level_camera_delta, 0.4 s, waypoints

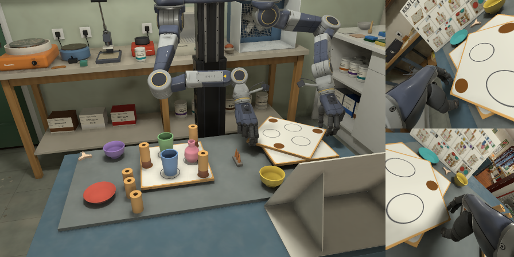R 197 596 989, 0 100 -1, 17 -1 -99, 47, tips 15 16 124, 23 78 126, 7 78 126, -10 39 63, -21 38 57. L 509 595 1043, 0 100 0, -17 0 99, 47, tips 15 -15 124, 24 -77 126, 6 -77 125, -10 -40 63, -22 -40 56. Base. Camera 649, -2 48 88, 100 3 0

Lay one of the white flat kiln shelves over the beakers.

R500500500500500500501t500499500i500499500m500500500r500501502l500502502 L498500502500500500501t500500500i500499500m500499500r500500503l501500503 B500500500
